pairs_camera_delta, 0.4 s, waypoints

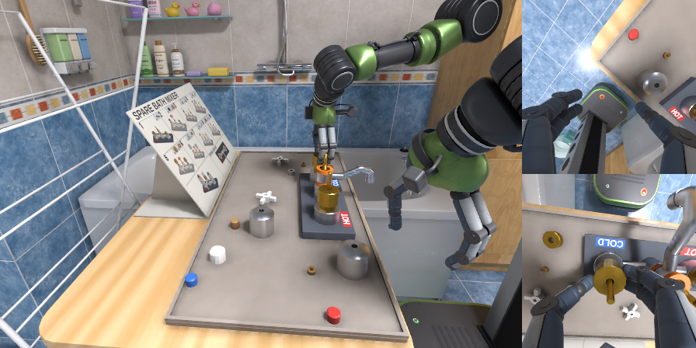R 162 -51 791, 4 92 40, 11 39 -91, 36, tips 0 -27 145, 12 26 146, -12 26 146. L 230 88 412, 2 90 43, -52 -36 77, 74, tips 0 46 145, 12 -45 146, -12 -45 147. Base. Camera 406, -3 -90 -43

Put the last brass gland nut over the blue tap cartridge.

R: position x=+0 y=+0 z=-1 rotation rx=+1.9 ry=+58.9 rz=+27.4 grip=-15 thumb thumb_x=+0 thumb_y=+20 thumb_z=-6 index index_x=+0 index_y=-18 index_z=-6 middle middle_x=+0 middle_y=-17 middle_z=-6 | L: position x=+0 y=+0 z=+0 grip=+1 thumb thumb_x=+0 thumb_y=+0 thumb_z=+0 index index_x=+0 index_y=+0 index_z=+0 middle middle_x=+0 middle_y=-1 middle_z=+0 | base forward=+0 left=+0 turn_left=+0.0
